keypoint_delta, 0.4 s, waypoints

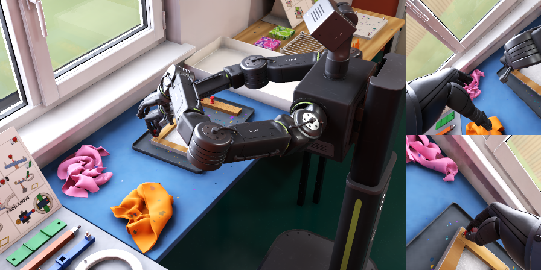R -194 1139 1506, 1 100 6, -87 -2 50, 3, tips 12 30 105, 18 44 106, 4 47 106, -11 39 102, -23 40 91. L -155 937 1319, 0 100 0, 86 0 -50, 81, tips 13 10 103, 18 -89 104, 3 -90 105, -11 -90 102, -24 -88 86. Base. Camera 1193, -1 61 79, 100 1 0

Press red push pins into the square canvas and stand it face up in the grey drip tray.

R500503500495501503503501498t500506498i499496499m500497499l500500500 L500500500 B500500500
